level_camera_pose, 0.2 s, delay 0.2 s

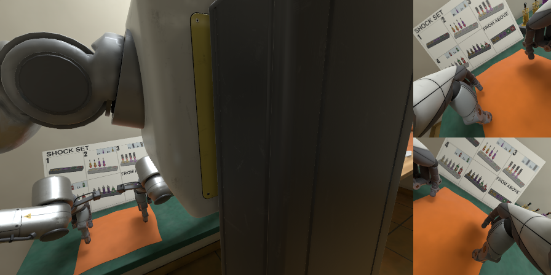R -265 434 601, -7 100 -5, -48 1 88, 38, tips 13 14 134, 16 88 135, 7 47 80, -11 44 71. L -415 435 519, 8 100 3, 48 -1 -88, 38, tips 12 -14 134, 16 -89 135, 7 -47 81, -11 -44 71. Base. Camera 482, -1 25 97, 100 6 0
R434609400493600495452501588038t500500500i500500500m500500500r500500500 L396609380508600503548499412038t500500500i500500500m500500500r500500500 B500500500

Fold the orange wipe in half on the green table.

R434613401493600495453501588038 L396613381508600504547500412038
